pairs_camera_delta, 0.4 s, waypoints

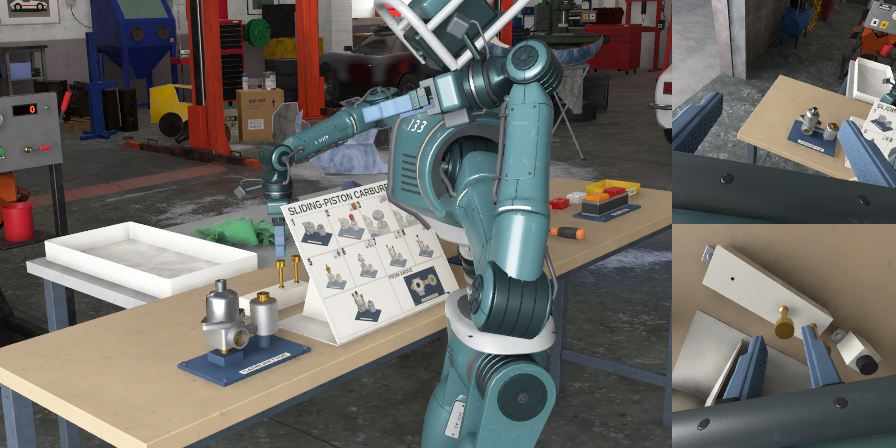R -124 56 1991, 3 97 24, -4 -24 97, 34. L 77 -157 1243, -85 20 49, 46 -16 87, 110. Base. Camera 659, -2 -97 -24

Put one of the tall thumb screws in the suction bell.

R: position x=-2 y=+23 z=+6 rotation rx=-0.5 ry=+0.1 rz=-0.1 | base forward=+0 left=+0 turn_left=+0.0
